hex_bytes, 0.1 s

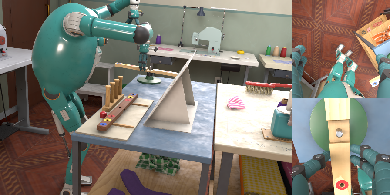R 13 422 1881, 3 100 -4, -22 -3 -98, 33, tips 0 -27 145, 12 23 147, -12 23 146. L -76 248 2231, 0 100 1, 64 1 -77, 126, tips 0 75 145, 12 -74 147, -12 -74 147. Base. Camera 1325, 2 31 95, 100 -7 0

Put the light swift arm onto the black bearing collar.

8078027C5800800800B258007E6803800816804800816803800800800800800800000800800800800800800800800800800800800
